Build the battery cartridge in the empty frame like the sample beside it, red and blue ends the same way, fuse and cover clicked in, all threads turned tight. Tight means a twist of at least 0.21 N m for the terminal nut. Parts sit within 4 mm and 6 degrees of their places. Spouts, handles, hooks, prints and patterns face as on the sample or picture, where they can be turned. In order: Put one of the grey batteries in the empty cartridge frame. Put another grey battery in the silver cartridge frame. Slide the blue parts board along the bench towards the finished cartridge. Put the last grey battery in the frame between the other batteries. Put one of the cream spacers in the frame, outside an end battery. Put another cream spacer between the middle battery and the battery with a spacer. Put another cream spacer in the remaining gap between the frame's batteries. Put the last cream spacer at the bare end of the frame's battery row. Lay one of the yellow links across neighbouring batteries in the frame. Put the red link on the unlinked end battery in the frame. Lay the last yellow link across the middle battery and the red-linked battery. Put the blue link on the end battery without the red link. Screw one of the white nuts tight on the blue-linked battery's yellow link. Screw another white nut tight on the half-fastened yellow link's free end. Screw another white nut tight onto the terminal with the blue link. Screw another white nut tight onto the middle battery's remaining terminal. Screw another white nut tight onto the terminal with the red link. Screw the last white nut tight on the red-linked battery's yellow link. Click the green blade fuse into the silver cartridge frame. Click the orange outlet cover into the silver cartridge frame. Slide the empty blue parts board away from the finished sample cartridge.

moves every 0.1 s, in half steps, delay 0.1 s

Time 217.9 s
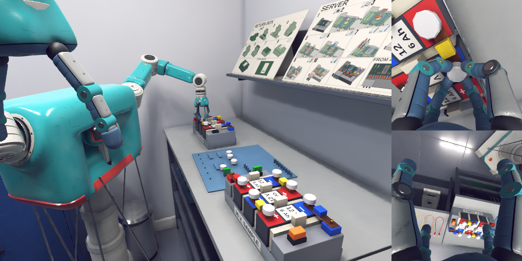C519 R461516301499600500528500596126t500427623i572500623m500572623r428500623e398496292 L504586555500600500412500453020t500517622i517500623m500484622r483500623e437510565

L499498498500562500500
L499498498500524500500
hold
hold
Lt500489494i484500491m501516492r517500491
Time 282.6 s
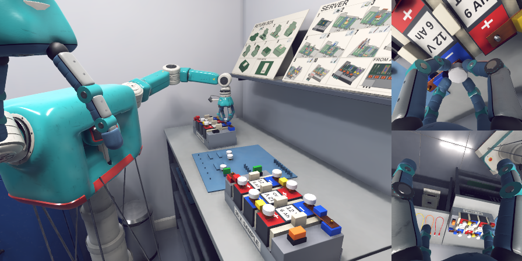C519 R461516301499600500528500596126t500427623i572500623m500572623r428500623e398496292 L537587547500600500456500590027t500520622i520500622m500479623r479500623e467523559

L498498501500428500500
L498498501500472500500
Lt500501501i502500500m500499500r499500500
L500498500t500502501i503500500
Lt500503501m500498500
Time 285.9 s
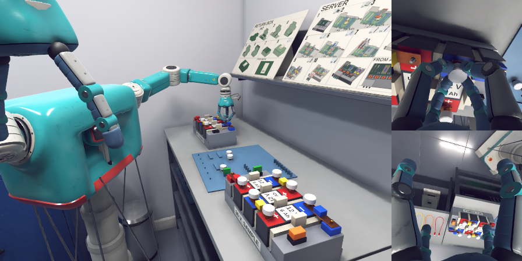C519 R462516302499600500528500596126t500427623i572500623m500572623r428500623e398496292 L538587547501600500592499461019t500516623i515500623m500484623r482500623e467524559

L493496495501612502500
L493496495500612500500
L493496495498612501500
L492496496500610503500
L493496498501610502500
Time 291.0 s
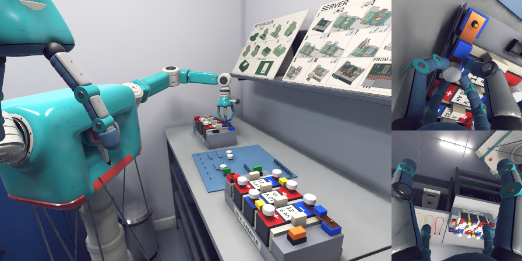C519 R461516301499600500528500596126t500427623i572500623m500572623r428500623e398496292 L536587546500600499492499400029t500519626i523500623m500477624r487500624e466526559

Lt500489497
Lt500492496i492500497m500510496r513500494
Lt500482489i478500489m500524488r528500483
L504500505502500499500t500474480i467500478m500536476r538500470
Lt500472478i466500476m500538473r539500466
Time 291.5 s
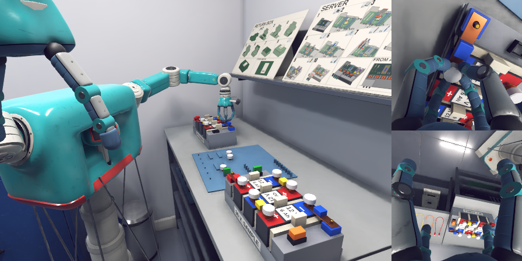C519 R461516301499600500528500596126t500427623i572500623m500572623r428500623e398496292 L537587546500600499493499400020t500512625i520500622m500478623r487500624e467526559

L504498505500508497500t500473479r538500467
L505498506500520497500t500474480
L505498506502530499500m499537473r537499468
L507498505502534499500m499537473r536499469
L507498505500534497500
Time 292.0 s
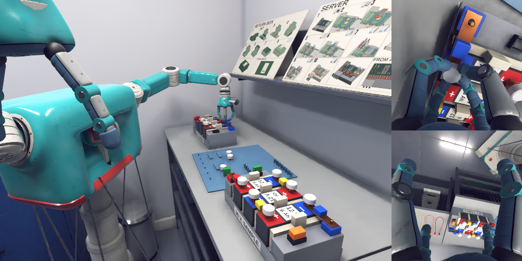C519 R461516301499600500528500596126t500427623i572500623m500572623r428500623e398496292 L536587546500600500482500402018t500510623i519500622m500479623r489500623e466526559

L507498505500536497500
L508498504502532499500
L501500502500494500500
Lt500476482i467499476m499538473r536499469
Lt500477483i466499476m499538473r535499469
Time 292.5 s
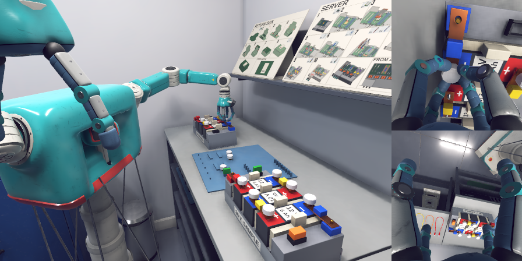C519 R461516301499600500528500596126t500427623i572500623m500572623r428500623e398496292 L536587546500600500466500406017t500509622i520500622m500478623r490500623e466526560

Li466499476m499538473r535498469
Li466498476m499538473r535498469
L501498502500500500500i466498476m499538473r535498470
Lt500477484i466498476m499538473r535498470
Li466498476m499538473r535498470
Li466497475r535497469
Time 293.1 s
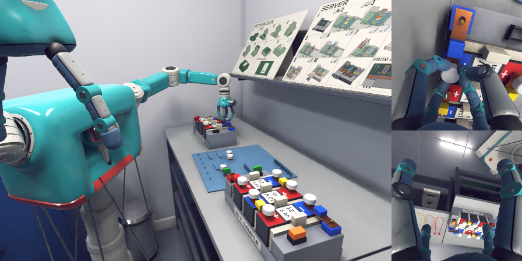C519 R461516301499600500528500596126t500427623i572500623m500572623r428500623e398496292 L536587546500600500470500405017t500508622i520500622m500478623r490500623e466526560

L500498500500500500500t500478484i466497475m499538472r535497469
Li466497475m499538472r535497469
Li466497475m499538472r535497469
Li466497475r535497469
Lt500479485i467498477m499537474r534498471
L501498502500502500500t500489494i482498491m500520491r518498489
L503498503500504500500t500501500i500500501m500501500r500500501
Lt500502500i502500500m500499500r499500500
L503500503t500502500i503500500m500498500r498500500
Lt500503499i503500499m500497499r497500498
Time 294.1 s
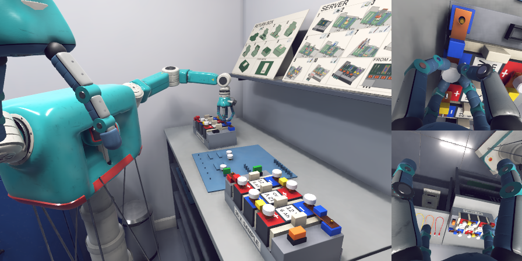C519 R461516301499600500528500596126t500427623i572500623m500572623r428500623e398496292 L536587546500600500469500405021t500511623i521500623m500476624r488500624e466526560

Lt500512499i509500500m500492499r488500498
Lt500514500i508500501m500493500r487500499
Lt500511500i504500501m500497500r488500500
Lt500504501i499500501m500502501r495500501
Li495500500m500505500
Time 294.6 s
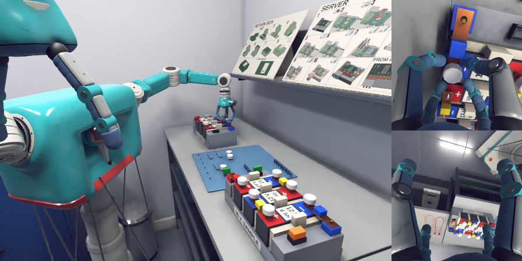C519 R461516301499600500528500596126t500427623i572500623m500572623r428500623e398496292 L536587546500600500468500405041t500524623i529500623m500469623r476500622e466526560

Lm500506500r501500500
hold
Lr501500500
L500496500
L500486500
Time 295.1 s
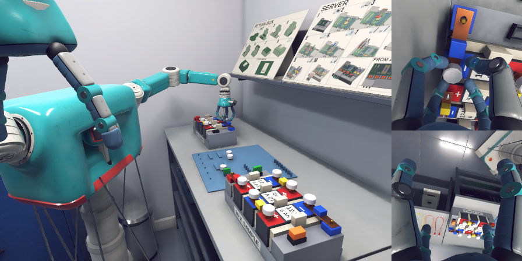C519 R461516301499600500528500596126t500427623i572500623m500572623r428500623e398496292 L536587546500600500468500405036t500525623i525500623m500475623r475500623e466526560

L499470498500498500500
L496466485500486500500
L492470465499468498500
L490482444500448500500
L487496428500434500500
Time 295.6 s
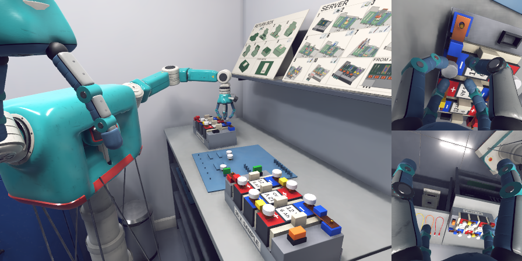C519 R461516301499600500528500596126t500427623i572500623m500572623r428500623e398496292 L536582542500600500479500402035t500525624i524500623m500476623r476500623e466524559

L486510419500424500500
L485518415500420500500
L485524412499418498500
L485526412497418500500
L485528415498418501500
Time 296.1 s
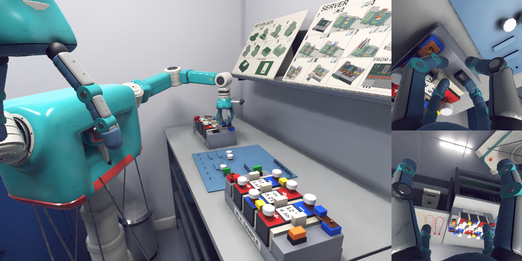C519 R461516301499600500528500596126t500427623i572500623m500572623r428500623e398496292 L532585521500600500545500411035t500525624i524500623m500476623r476500623e470526557

L485528415500418500500
L483526413500418500500
L483524413500418500500e540516467
L485524415500418500500e542516463
L486522413499418498500e544526462
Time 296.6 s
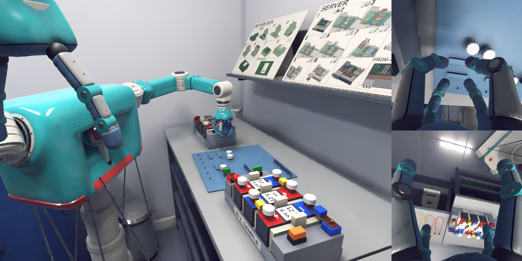C519 R461516301499600500528500596126t500427623i572500623m500572623r428500623e398496292 L528593498500600500594500465035t500525624i524500623m500476623r476500623e479532550

L485524412499418498500e541528459
L483524413498416501500e542528453
L485524415498418501500
L486522416500420500500
L486520426500428500500
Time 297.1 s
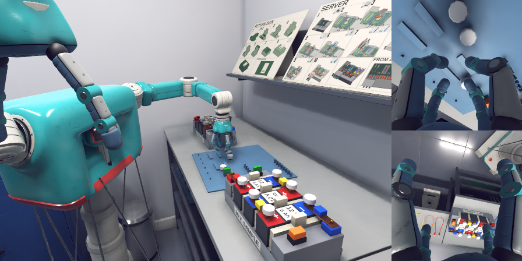C519 R461516301499600500528500596126t500427623i572500623m500572623r428500623e398496292 L524600475500600500592500539035t500525624i524500623m500476623r476500623e491539538

L488518438500440500500
L491518454499456498500
L493518469499470498500
L496514485500484500500
hold
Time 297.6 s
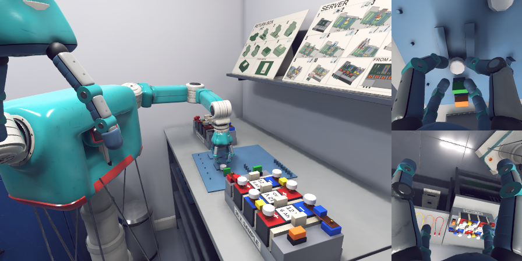C519 R461516301499600500528500596126t500427623i572500623m500572623r428500623e398496292 L521606460500600500563500577035t500525624i524500623m500476623r476500623e497545527

hold
L498498501
L500508500
L500520497500498500500
L499524498
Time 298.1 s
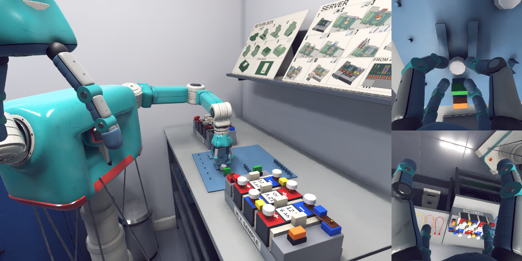C519 R461516301499600500528500596126t500427623i572500623m500572623r428500623e398496292 L521607459500600500562500579035t500525624i524500623m500476623r476500623e497546526

L498520501
hold
hold
hold
L500498500
Lt500495499i497500500m500504500r504500500
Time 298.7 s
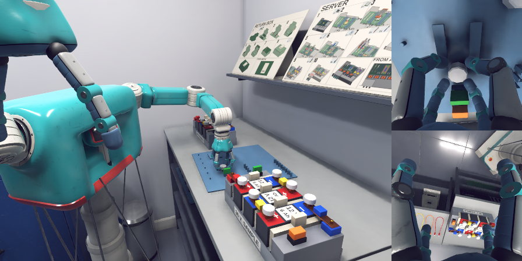C519 R461516301499600500528500596126t500427623i572500623m500572623r428500623e398496292 L521612459500600500561500579035t500525624i524500623m500476623r476500623e497549526

Lt500494499i496500500m500505500r505500500
Lt500494500m500505500
Lt500496500i496500500m500505500r505500500
Lt500496500i496500500m500505500r505500500
Li496500500m500505500r505500500
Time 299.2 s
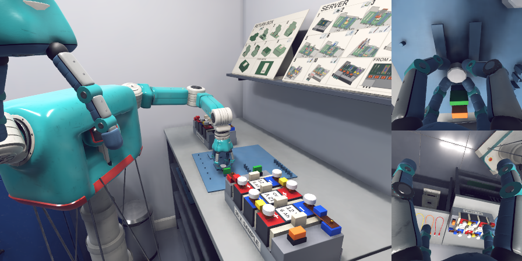C519 R461516301499600500528500596126t500427623i572500623m500572623r428500623e398496292 L522612459500600500561500579025t500519623i521500623m500480623r480500623e497549526

Lt500501500i496500501m500500499r500500499
Lt500499499i499500500m500502499r502500499
Lt500493497i492500496m500511495r511500495
Lt500486494i484500491m500519491r519500491
L498494501t500487494
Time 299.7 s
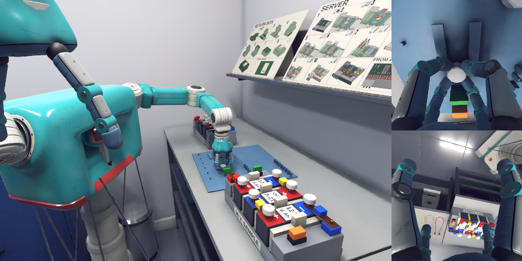C519 R461516301499600500528500596126t500427623i572500623m500572623r428500623e398496292 L522612459500600500561500579022t500517623i517500623m500482623r482500623e497549526

L498482501r517500492
L499468508
L502456532
L505452560
L506456583
